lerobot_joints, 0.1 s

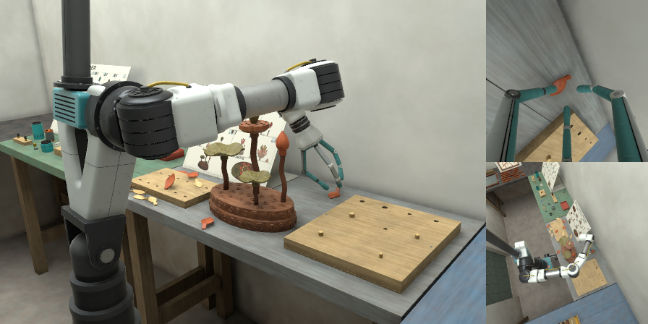R joints 103 16 -107 67 -109 84 -66, 742 -113 46, 33 -38 -86, 42 -76 50, 48, tips 0 -31 200, 26 15 200, -26 15 199. Torso joints 247. Base. Camera -327 -885 543, 63 71 -31, 74 -67 -4
{"j1.pos": 103.1, "j2.pos": 15.7, "j3.pos": -107.0, "j4.pos": 66.7, "j5.pos": -109.3, "j6.pos": 83.8, "j7.pos": -66.1, "grip.pos": 27, "thumb_x.pos": 0.0, "thumb_y.pos": -31.0, "thumb_z.pos": 199.6, "index_x.pos": 26.4, "index_y.pos": 15.1, "index_z.pos": 199.7, "middle_x.pos": -25.9, "middle_y.pos": 14.7, "middle_z.pos": 199.4, "t1.pos": 247.2, "forward.pos": 0.0, "left.pos": 0.0, "turn_left.pos": 0.0}

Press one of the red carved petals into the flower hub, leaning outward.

{"j1.pos": 101.9, "j2.pos": 18.5, "j3.pos": -102.8, "j4.pos": 65.6, "j5.pos": -106.4, "j6.pos": 82.9, "j7.pos": -52.4, "grip.pos": 28, "thumb_x.pos": 0.0, "thumb_y.pos": -31.5, "thumb_z.pos": 199.2, "index_x.pos": 26.3, "index_y.pos": 14.6, "index_z.pos": 199.8, "middle_x.pos": -26.2, "middle_y.pos": 14.8, "middle_z.pos": 199.5, "t1.pos": 247.2, "forward.pos": 0.0, "left.pos": 0.0, "turn_left.pos": 0.0}
